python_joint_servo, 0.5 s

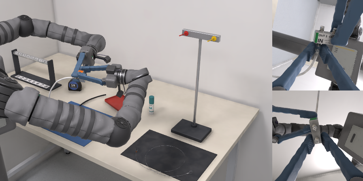R joints 57 34 -56 83 -62 102 -133, 455 -33 290, -54 84 0, -79 -51 -35, 16. L joints 93 19 -112 65 -49 121 -62, 450 10 257, -80 -52 -28, -23 -17 96, 10. Camera -255 -1172 886, 59 67 -46, 74 -67 -1
right.servo_j([0.989, 0.599, -0.975, 1.456, -1.074, 1.780, -2.319])
right.gripper.move(0.016)
left.servo_j([1.631, 0.337, -1.962, 1.132, -0.859, 2.112, -1.080])
left.gripper.move(0.010)

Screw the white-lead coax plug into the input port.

right.servo_j([1.134, 0.520, -1.173, 1.261, -0.985, 1.816, -1.336])
right.gripper.move(0.000)
left.servo_j([1.795, 0.367, -1.991, 1.310, -0.912, 1.857, -0.867])
left.gripper.move(0.000)
